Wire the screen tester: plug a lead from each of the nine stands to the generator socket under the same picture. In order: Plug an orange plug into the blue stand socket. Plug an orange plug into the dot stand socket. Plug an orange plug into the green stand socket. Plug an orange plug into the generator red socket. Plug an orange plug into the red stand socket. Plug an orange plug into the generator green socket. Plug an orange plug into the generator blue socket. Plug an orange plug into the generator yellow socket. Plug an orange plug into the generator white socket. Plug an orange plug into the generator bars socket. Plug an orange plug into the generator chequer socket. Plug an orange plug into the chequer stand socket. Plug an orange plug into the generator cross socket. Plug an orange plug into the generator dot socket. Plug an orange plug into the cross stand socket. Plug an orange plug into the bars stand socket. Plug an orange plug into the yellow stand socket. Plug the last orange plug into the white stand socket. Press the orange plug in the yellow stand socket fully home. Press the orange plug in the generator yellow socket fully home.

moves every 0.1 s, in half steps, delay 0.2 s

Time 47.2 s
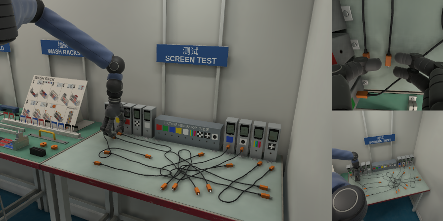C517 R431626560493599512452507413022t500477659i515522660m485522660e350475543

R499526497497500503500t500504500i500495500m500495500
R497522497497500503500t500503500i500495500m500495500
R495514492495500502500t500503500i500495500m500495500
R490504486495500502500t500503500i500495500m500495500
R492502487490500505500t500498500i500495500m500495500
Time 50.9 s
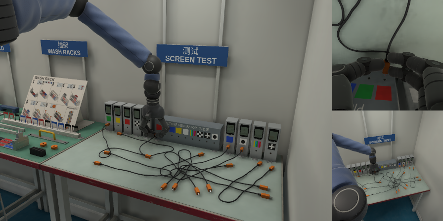C517 R484624548504599511406500534004t500483658i515508659m485511660e396469547

hold
R501498503497500501500
R504498508
R505496510497498501500
R502496511497498501500
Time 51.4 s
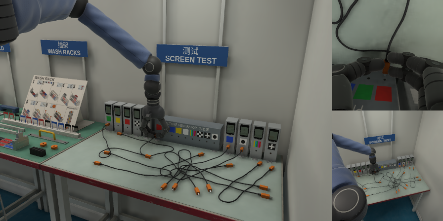C517 R484624548504599510406500534004t500483658i515508659m485511660e397470548

R501496509
R503496510
R503494510
R503496510
R504496512
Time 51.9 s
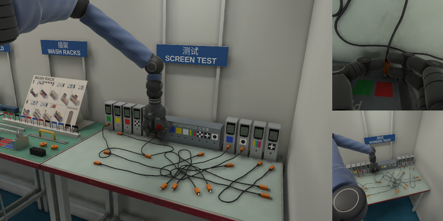C517 R485624551503600508406500533004t500483659i515508659m485511660e397470547

R506496513
R504496512
R505496510
hold
R505496510
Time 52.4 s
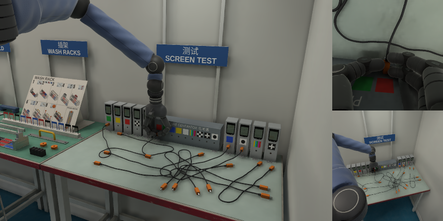C517 R486624553503600508406500534004t500483659i515508659m485512660e398470547

hold
hold
R501496504
R498496499
R497496497
R498496495
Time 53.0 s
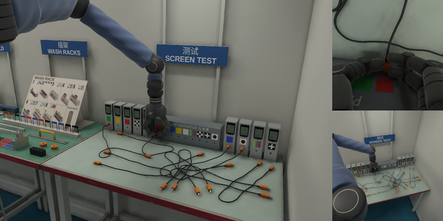C517 R486624553503600509406500534004t500483659i515508659m485511660e398470547

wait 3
Ri500485492
Rt500514492i500492495m500489494
Rt500503498i500504499m500501498
Rt500495501i500512501m500509500
Rt500493501i500514501m500510500
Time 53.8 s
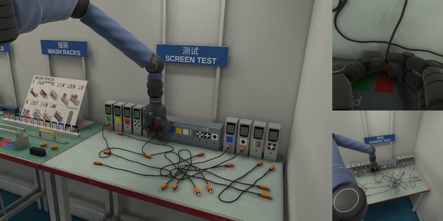C517 R486624553503600508406500533005t500483659i515509659m485512660e398470547

R497498497t500492501i500512501m500509500
Rt500497499i500505500m500504500
Rt500500499i500501500m500501500
R497494497i500499500
R491482495m500499500
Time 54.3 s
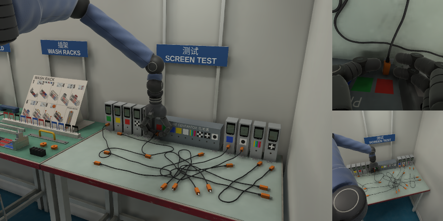C517 R486624552503600508406500533024t500476658i515523660m485522660e398470547

R482468491501498503500
R461458496506496506500e496464494
R440458506510494508500e488458493
R419468519511492510500e479466494
R404480531510490512500e474474495
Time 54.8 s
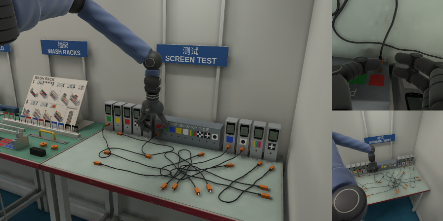C517 R478617553499599513405495531022t500477658i515522660m485521660e394462546

R399494538510490514500
R404504542512490515500
R414516543512492513500e475528506
R428524540511492510500e464552511
R444530533e464564511
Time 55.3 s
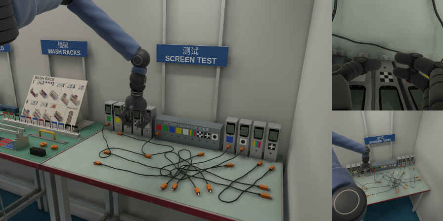C517 R452616563486597522404482521022t500477658i515522660m485521660e384459546

R461532526503498503500e462572510
R478530520e476566508
R491524512e498544506
R499512504502500501500e509520503
Re512510502
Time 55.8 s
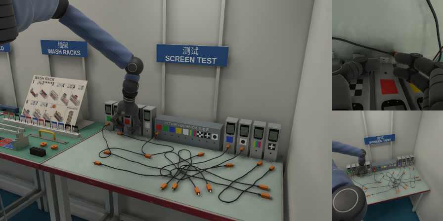C517 R443625570483596524404478518022t500477658i515522660m485521660e375472547

hold
hold
R498508499
R500518500
R500520500
